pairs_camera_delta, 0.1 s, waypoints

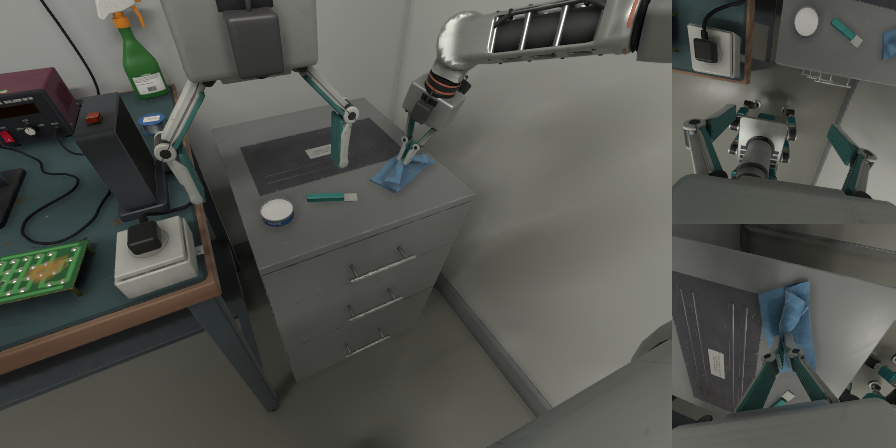R 169 -165 728, -18 55 82, 74 63 -25, 3. L -69 -50 329, 0 68 73, 92 -28 26, 144. Camera 1225, 0 -68 -73

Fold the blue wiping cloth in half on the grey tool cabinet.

R: position x=+2 y=+2 z=+0 rotation rx=+0.1 ry=-0.1 rz=+0.0 grip=-3 | L: position x=+0 y=+0 z=+0 rotation rx=-0.1 ry=+0.0 rz=+0.0
